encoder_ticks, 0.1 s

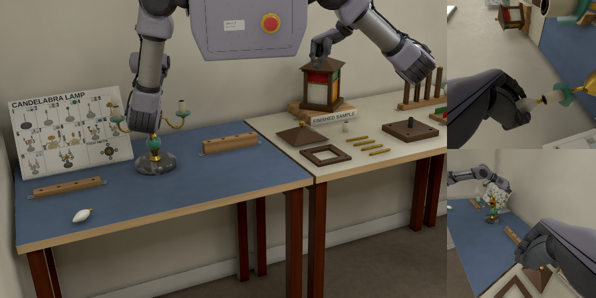R joints 4 47 129 83 -83 -6, 395 -256 376, -21 25 -94, 66 75 5, 0, tips 15 41 124, 21 52 125, 5 49 125, -12 41 60, -27 39 55. L joints -1 14 113 14 -47 -69, 555 355 305, 68 51 -53, -59 81 2, 26, tips 14 -26 124, 22 -68 125, 5 -66 125, -12 -43 56, -28 -40 50. Torso joints 710. Base. Camera -1339 68 831, 92 1 -40, -1 -100 -5
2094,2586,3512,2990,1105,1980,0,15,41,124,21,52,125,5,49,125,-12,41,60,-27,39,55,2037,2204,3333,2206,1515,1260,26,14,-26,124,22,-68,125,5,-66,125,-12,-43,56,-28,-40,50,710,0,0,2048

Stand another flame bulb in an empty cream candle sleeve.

2094,2586,3513,2989,1104,1980,0,16,45,123,21,49,124,5,49,124,-11,41,60,-27,39,55,2036,2201,3327,2204,1516,1256,11,17,-45,118,21,-58,123,5,-57,122,-12,-42,56,-27,-39,51,710,0,0,2048
